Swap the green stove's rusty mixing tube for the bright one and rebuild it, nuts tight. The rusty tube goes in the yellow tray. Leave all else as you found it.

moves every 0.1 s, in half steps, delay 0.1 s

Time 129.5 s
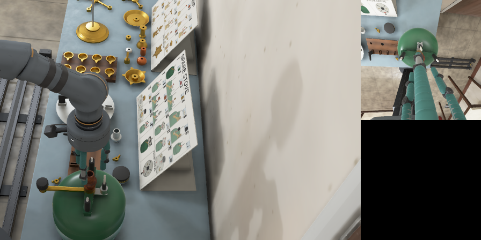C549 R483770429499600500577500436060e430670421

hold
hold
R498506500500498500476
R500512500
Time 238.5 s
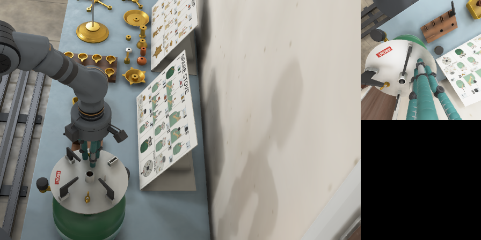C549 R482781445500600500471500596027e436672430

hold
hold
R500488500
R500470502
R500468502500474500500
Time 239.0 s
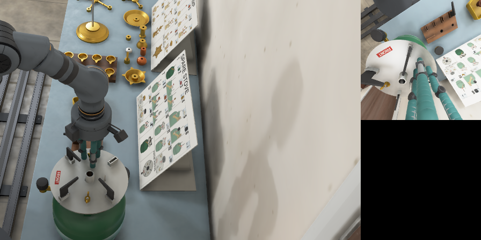C549 R482779445500600500471500596027e435671430

R500482500500428500500
R500496500500396500500
R502502500500388498500
R500502500500388498500
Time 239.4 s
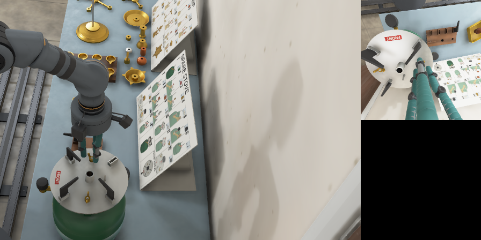C549 R483776445500600500423500564027e434671429

R500500500500386500500
R500498500500386500500
R500500500500388498500
R500500500500386498500
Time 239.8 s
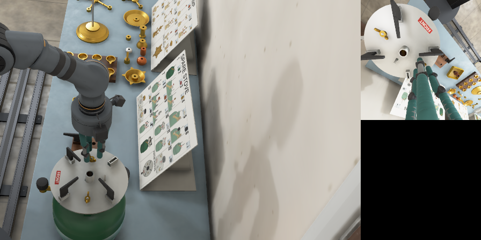C549 R483776445500600500401500483027e434672428

R500500500498386500500
R500500500498386500500
R500500500500386498500
R500500500500386498500
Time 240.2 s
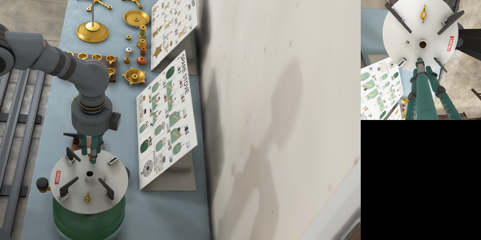C549 R483776445500600500450500413027e434672428

R500500500500388500500
R500500500500386500500
R500500500500386500500
R500500500498388500500
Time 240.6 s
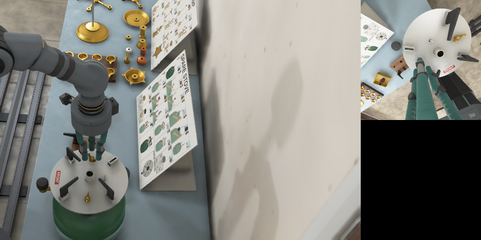C549 R483776445500600500534500406027e434672427

R500500500498386499500
R500500500500388498500
R500500500500388500500
R500500500498386500500
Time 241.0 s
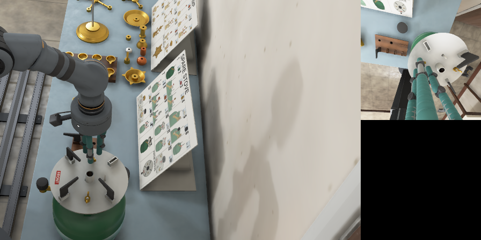C549 R482776445500600500594500465027e434673427

R500500500498386499500
R500500500500388498500
R500500500500388500500
R502510500500412500500
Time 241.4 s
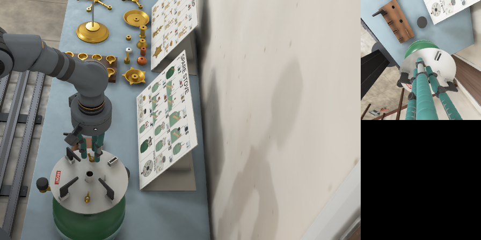C549 R482776445500600500587499550027e434673427

R502530501500458500500e515516500
R500534502e513516501
R500516500
R500502500
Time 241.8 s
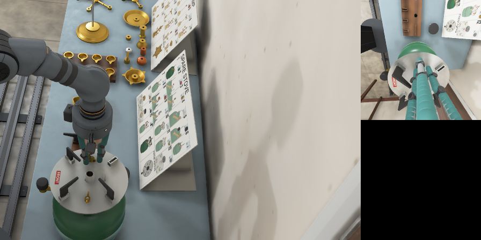C549 R483781445500600500568500573027e436675427

hold
R500500500
R500500500500500500482
hold
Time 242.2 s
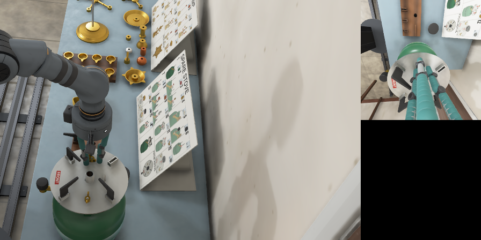C549 R483781446500600501568500573026e436675427

hold
hold
hold
hold
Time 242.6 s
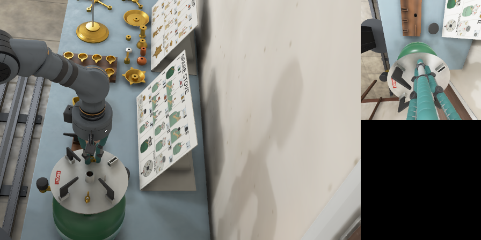C549 R483781446500600500568500573017e436675427

hold
hold
R500500500500526498500
R502500500500572500500
